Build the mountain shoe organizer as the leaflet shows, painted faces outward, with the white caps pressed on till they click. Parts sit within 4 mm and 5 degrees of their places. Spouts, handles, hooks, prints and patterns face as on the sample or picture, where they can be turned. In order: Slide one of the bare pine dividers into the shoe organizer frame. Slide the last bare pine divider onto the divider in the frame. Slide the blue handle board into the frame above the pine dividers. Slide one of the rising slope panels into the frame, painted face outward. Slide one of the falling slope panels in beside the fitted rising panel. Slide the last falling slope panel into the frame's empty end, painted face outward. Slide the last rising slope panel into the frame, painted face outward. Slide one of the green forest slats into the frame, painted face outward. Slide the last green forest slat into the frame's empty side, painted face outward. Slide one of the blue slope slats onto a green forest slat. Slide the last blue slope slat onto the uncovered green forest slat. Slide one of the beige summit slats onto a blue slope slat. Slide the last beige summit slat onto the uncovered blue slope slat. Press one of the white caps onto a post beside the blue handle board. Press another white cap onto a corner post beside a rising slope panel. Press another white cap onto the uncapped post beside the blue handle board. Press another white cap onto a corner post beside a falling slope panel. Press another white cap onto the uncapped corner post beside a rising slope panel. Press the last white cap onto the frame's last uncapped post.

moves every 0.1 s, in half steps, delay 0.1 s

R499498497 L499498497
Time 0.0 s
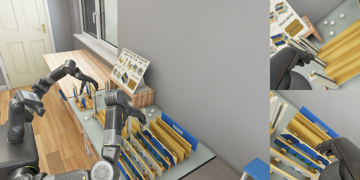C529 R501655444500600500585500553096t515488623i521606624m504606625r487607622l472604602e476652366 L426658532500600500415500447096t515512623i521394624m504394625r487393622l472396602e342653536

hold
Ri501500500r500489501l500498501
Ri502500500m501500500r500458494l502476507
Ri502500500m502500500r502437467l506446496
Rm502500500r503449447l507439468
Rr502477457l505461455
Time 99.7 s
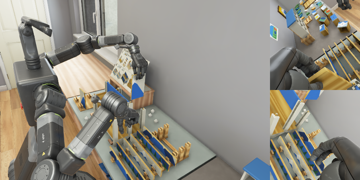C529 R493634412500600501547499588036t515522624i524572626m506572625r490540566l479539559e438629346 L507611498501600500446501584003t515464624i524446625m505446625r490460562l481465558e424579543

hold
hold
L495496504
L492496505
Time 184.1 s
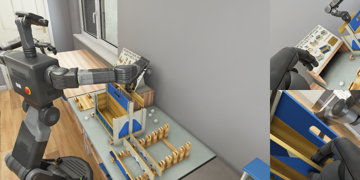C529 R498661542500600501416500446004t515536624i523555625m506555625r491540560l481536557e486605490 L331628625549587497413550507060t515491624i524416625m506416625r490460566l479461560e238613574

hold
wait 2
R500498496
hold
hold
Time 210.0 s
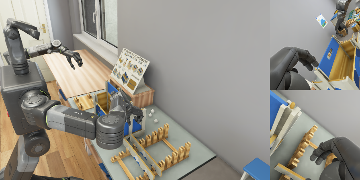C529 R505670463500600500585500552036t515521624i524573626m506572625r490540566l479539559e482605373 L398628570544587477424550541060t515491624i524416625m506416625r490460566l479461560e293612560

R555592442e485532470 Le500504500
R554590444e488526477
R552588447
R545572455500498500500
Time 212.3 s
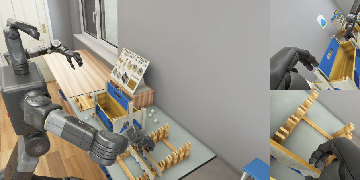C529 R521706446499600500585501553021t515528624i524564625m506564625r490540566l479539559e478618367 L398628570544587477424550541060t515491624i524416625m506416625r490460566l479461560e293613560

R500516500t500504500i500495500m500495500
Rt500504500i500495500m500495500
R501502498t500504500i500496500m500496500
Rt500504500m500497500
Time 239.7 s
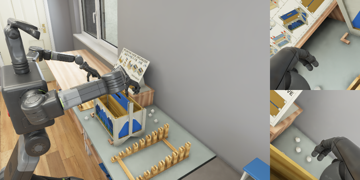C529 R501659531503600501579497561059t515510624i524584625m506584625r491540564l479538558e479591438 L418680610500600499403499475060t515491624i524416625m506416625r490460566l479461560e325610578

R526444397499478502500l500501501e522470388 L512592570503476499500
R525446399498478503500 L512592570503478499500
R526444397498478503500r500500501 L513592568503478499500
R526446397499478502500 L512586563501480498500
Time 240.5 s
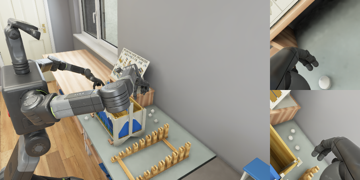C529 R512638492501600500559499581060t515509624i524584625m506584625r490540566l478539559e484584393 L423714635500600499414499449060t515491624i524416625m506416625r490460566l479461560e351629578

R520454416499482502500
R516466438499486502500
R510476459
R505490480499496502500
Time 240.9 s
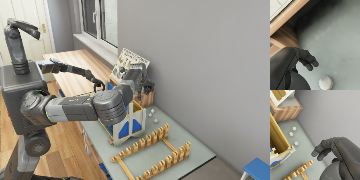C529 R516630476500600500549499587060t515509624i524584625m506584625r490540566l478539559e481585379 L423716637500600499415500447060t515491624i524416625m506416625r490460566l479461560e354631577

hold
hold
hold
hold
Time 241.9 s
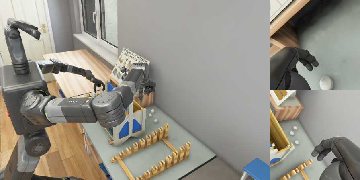C529 R517629474500600500547500588060t515509624i524584625m506584625r490540566l478539559e481585378 L423716637500600500415500448060t515491624i524416625m506416625r490460566l479461560e354631577

hold
L498510496t500494500i500506500m500505500
L497526498502500501500t500488500i500511500m500511500
L498538496t500488500i500512500m500512500
L499536497t500489500i500512500m500512500
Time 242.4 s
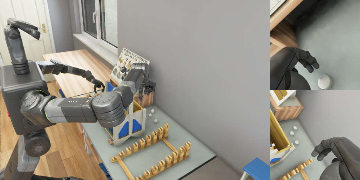C529 R517628474500600500547500588060t515509624i524584625m506584625r490540566l478539559e481585378 L423719637500600500415500447045t515483624i524424625m506424625r490460566l479461560e355633576

L499528497t500491500i500505500m500505500
L499520497t500498500i500505500m500505500
L499510497t500497500
Lm500501500r500500499
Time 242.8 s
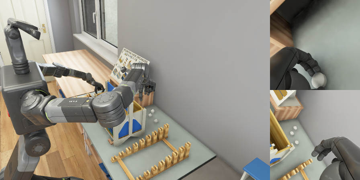C529 R517629474500600500547500588060t515509624i524584625m506584625r490540566l478539559e481585378 L423725637500600500415500448028t515475624i524432625m506432625r490460566l479461560e359638574

L498498499t500494498i499503499m500502499r500500497l500500498
Lt500493498l501500497
Lt500491498i499505499m500505499r500500497
Lt501492499r500500497l501499497
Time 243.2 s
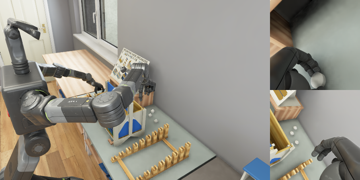C529 R517629474500600500547500588060t515509624i524584625m506584625r490540566l478539559e481585378 L423725637500600500415500447026t515474624i524433625m506433625r491460564l479461558e359639573

hold
Lr500500497l500500498
Lr500500497l500500498
hold
Lt500493498r499499497l500499498
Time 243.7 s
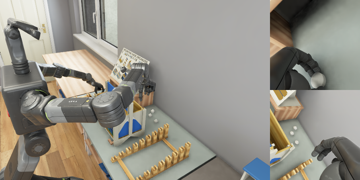C529 R517629474500600500547500588060t515509624i524584625m506584625r490540566l478539559e481585378 L423725637500600500415500447025t515474624i524434625m506434625r491460560l479460554e359639573

Lm500503499l500499498
Li500504499
Lr500498499l500499499
Lt501492499m500504499
L499498497
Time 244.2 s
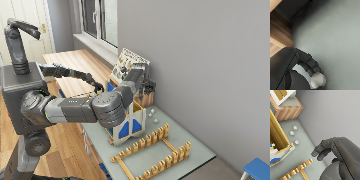C529 R517629474500600500547500588060t515509624i524584625m506584625r490540566l478539559e481585378 L423725637500600500415500447025t515474624i524434625m506434625r490458557l478459552e359639573

Lr500499499
hold
Lt500493498
Lt500495499i499503500m500503499r500500501
Lm500502499l500501501
L499492497i499503499m500503499r500501502
L498480499i500502499m500502499l501501501
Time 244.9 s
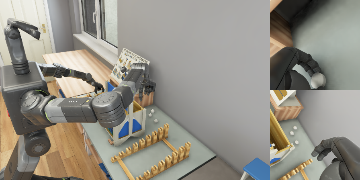C529 R517629474500600500547500588060t515509624i524584625m506584625r490540566l478539559e481585378 L423725637500600500415500447025t515475624i524434626m506434625r490457557l478459552e359639573

L500454496t501496499r500500502l501500501
L502426492t501494499l501500501e462430529
L509406473t501492498i499503499m500503499e456408532
L517402447i499504499m500504499r499500499l500500499e454404526
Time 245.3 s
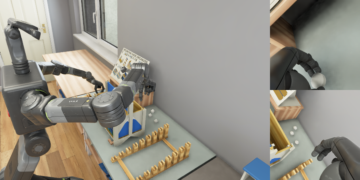C529 R517629474500600500547500588060t515509624i524584625m506584625r490540566l478539559e481586378 L424718637500600500415500448026t515475624i524434625m506434625r490458559l479459553e355632577

L526406425t500491498r499500498l500499498e459412518
L531412416r500499497
L533410413r500499498
L533412413
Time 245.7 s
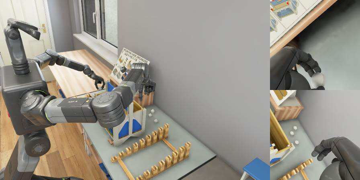C529 R517628474500600500547500588060t515509624i524584625m506584625r490540566l478539559e480586378 L428701625500600501415500448025t515474624i524434625m506434625r490458557l478459552e346615581

L532412414
L533412417
L532412419
L534412415e505464499
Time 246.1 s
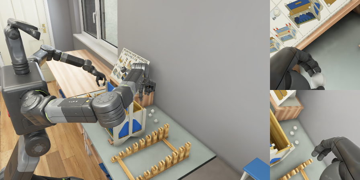C529 R517629474500600500547500588060t515509624i524584625m506584625r490540566l478539559e481586378 L434684609500600501415500447025t515474624i524434625m506433625r490457556l478458551e341607581

L534412415e514466499
L534412415e517464499
L531412416e524470498
L531410416
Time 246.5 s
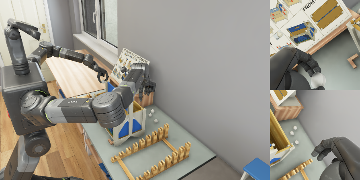C529 R517629474500600500547500588060t515509624i524584625m506584625r490540566l478539559e481586378 L441667593500600501415500447025t515474624i524434625m506433625r490457556l478458551e343601580

L531412416
L531414416
L532422414
L534436415e553460489
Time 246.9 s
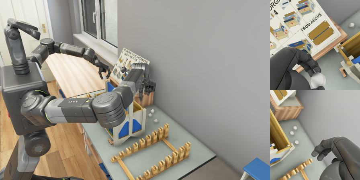C529 R517629474500600500547500588060t515509624i524584625m506584625r490540566l478539559e481586378 L447651578500600500415500447025t515474624i524434625m506433625r490457556l478458551e348595580

L527462428
L520488447
L509502468
L503504488
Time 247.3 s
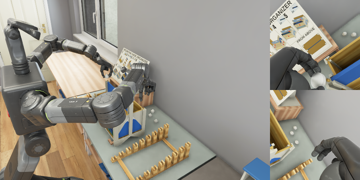C529 R517629473500600500547500588060t515509624i524584625m506584625r490540566l478539559e481586378 L453642563500600500415500447025t515474624i524434625m506433625r490457556l478458551e357589578

hold
hold
hold
hold
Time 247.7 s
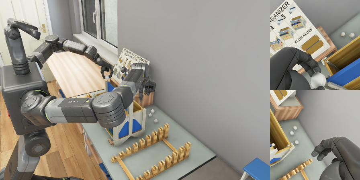C529 R517629474500600500547500588060t515509624i524584625m506584625r490540566l478539559e481586378 L454643562500600500415500447025t515474624i524434625m506433625r490457556l478458551e358589578

hold
hold
L497500501
hold
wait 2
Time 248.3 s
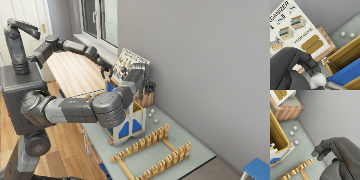C529 R517629474500600500547500588060t515509624i524584625m506584625r490540566l478539559e480586378 L454643562500600500415500447025t515474624i524434625m506433625r490457556l478458551e358589578

L499504497503500499500
L499510497504500498500
L500516496504500498500
L499518497504500498500t501492499m500505498
L498516499
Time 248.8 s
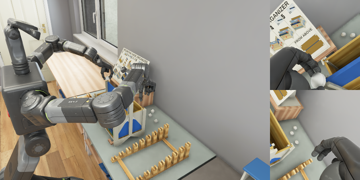C529 R517629473500600500547500588060t515509624i524584625m506584625r490540566l478539559e481586378 L454645562501600502415502448025t515474624i524434625m506433625r490457556l478458551e359590578

L498512499
L497506501
Lt501493498
Lt500494499i500503500m500503499
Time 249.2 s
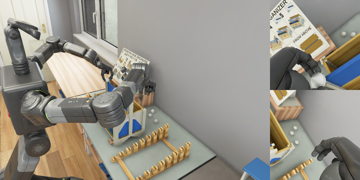C529 R517629474500600500547500588060t515509624i524584625m506584625r490540566l478539559e481586378 L454648562501600503415503448025t515474625i524434625m506434625r490457556l478458551e359591578

Lt500495499r500501501l500500501
Lt500494499l500501501
L497500498t501484495i499508497m500508497r500501502l500501502
L497504498t503470489i498515495m499515494
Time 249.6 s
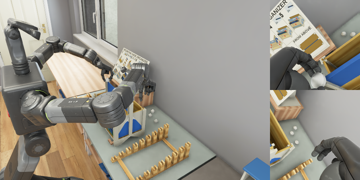C529 R517629474500600500547500588060t515509624i524584625m506584625r490540566l478539559e480586378 L454648562501600503415503448025t515474625i524434626m506434625r490458557l478459552e359592578

L498508499t505459481i497521492m499521490l501500500
L498512499r500499498
L498516499i496521492l500499498
L498518499
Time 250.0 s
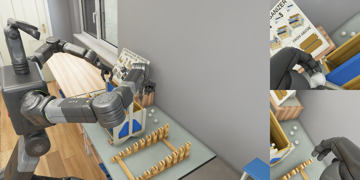C529 R517628473500600500547500588060t515509624i524584625m506584625r490540566l478539559e481586378 L454649562502600503415503448022t515472624i525435625m506435625r490458558l479459553e359592578

Lm499521490
L498516499
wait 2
L498510499
L498504499
L498498499
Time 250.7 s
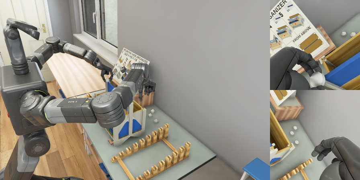C529 R517628473500600500547500588060t515509624i524584625m506584625r490540566l478539559e481586378 L454649562502600503415504447022t515472624i525435625m506435624r490457557l478458551e359592579

L498492499
hold
hold
hold
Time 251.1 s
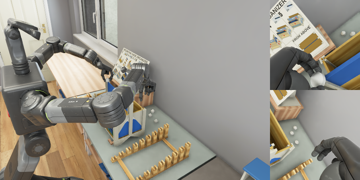C529 R517629474500600500547500588060t515509624i524584625m506584625r490540566l478539559e481586378 L454649562501600503415502448022t515472624i525435625m506435625r490457557l478458551e359592578

Lt502478493i498511497m499511496
Lt500501500i500501500m500501500
Li500499500m500499500
Lt500501500i500499500m501499500
Lt500501499i500498499m500498499
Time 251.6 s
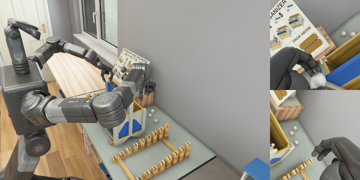C529 R517629474500600500547500588060t515509624i524584625m506584625r490540566l478539559e480586378 L454649562501600503415503448026t515475624i525434625m506433625r490457557l478458551e359592578

L497498498t500502500i500498500m500498500
Lt500508500i499491500m500491500r500501502l501502502
L498498499t500512500i499487500m500486500r500503504l501502503
L498486499t500514500i499485500m500485500r500502506l501502505e502486497
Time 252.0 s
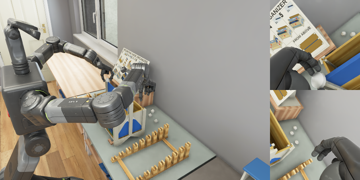C529 R517629473500600500547500588060t515509624i524584625m506584625r490540566l478539559e481586378 L454649562501600503415503448037t515479624i525428625m506427625r490458558l478460552e359592578

L497468498t500509500i499491500m500492500r500500504l500501504
L493440496500496500500r500500503
L485426494500490500500r500500502l500500502
L469444486500478500500r500500502
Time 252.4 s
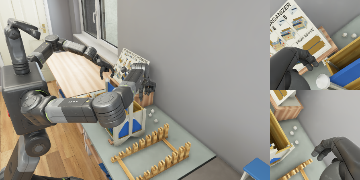C529 R517629474500600500547500588060t515509624i524584625m506584625r490540566l478539559e481586378 L453641562501600503416503446059t515491624i524416625m506416625r490460563l478461557e358589578

L452480479499466502500r500500502l501500502
L443508475499458502500r500500502
L442520477498456499500e499492497
L442544477498458499500l500500501
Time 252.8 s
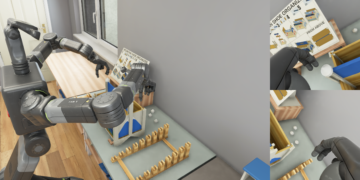C529 R517629473500600500547500588060t515509624i524584625m506584625r490540566l478539559e480586378 L445638558500600503430502429060t515491624i524416625m506416625r490460565l479461559e357586577

L442568477499458502500
L443590475499458502500
L444600476499458502500e533534503
L444608476497460501500e537542501
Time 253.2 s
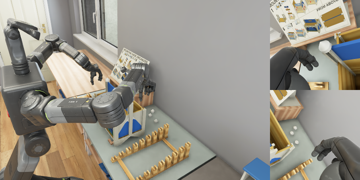C529 R517629473500600500547500588060t515509624i524584625m506584625r490540566l478539559e481586378 L434651553500600502453502412060t515491624i524416625m506416625r490460566l479461560e359588578

L444610476497460501500e539548500
L449612479498464499500e537560501
L457612482500470500500e538564499
Re500500500 L463616485500472500500e538570495
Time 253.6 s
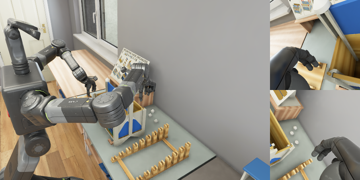C529 R517629473500600500547500588060t515509624i524584625m506584625r490540566l478539559e481586378 L424673549500600501476501403060t515491624i524416625m506416625r490460566l479461560e366597578

L466616487500474500500e536576491
L468618488498476499500e530576488
L470618487498480499500e524578487
L474608489498482499500e515582483
